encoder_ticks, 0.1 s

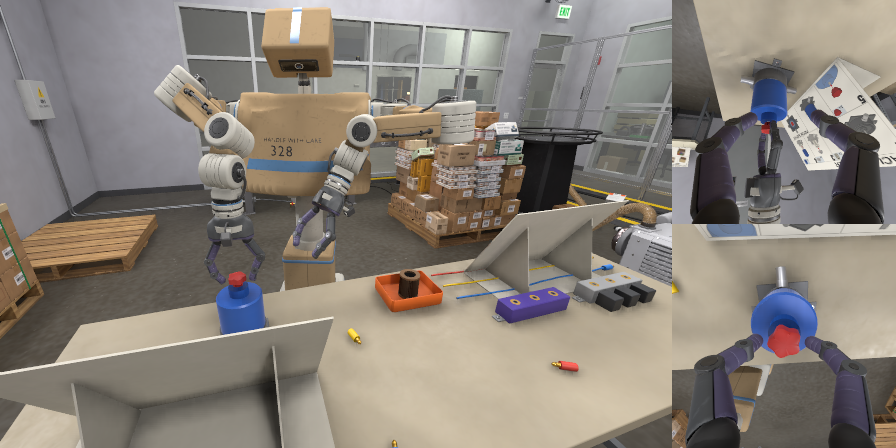R joints 108 -6 -130 68 -56 31 -117, 460 -99 179, 0 -1 -100, 24 -97 1, 49, tips 0 -33 146, 0 33 147. L joints 93 24 -96 124 -61 -27 46, 386 48 221, 39 -43 -82, 74 68 0, 63, tips 0 40 146, 0 -40 147. Torso joints 622. Base. Camera 1030 152 540, -93 -5 -37, -5 100 0
3276,1985,568,2818,1405,2402,714,49,0,-33,146,0,33,147,3111,2325,960,3454,1352,1742,2570,63,0,40,146,0,-40,147,622,0,0,2048

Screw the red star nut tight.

3291,1978,535,2832,1445,2419,437,49,0,-34,146,0,34,147,3111,2325,960,3455,1352,1742,2570,63,0,40,146,0,-40,147,621,0,0,2048
